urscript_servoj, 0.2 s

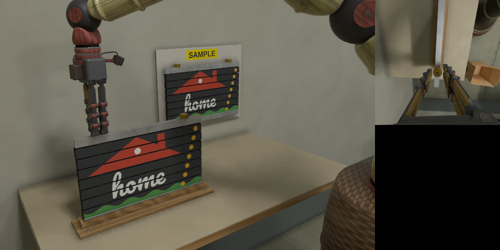R joints -23 39 14 54 0 72 -53, 729 301 291, 0 0 -100, -97 23 0, 32. Torso joints 209. Base. Camera 20 820 538, 59 -76 -29, -80 -61 -2
servoj([-0.4047, 0.6813, 0.2438, 0.9442, 0.0022, 1.2617, -0.9337])
rq_move(193)
set_torso([0.209])
set_base([0.000, 0.000, 0.0000])

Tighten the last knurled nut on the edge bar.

servoj([-0.4048, 0.6866, 0.2407, 0.9388, 0.0034, 1.2675, -1.4485])
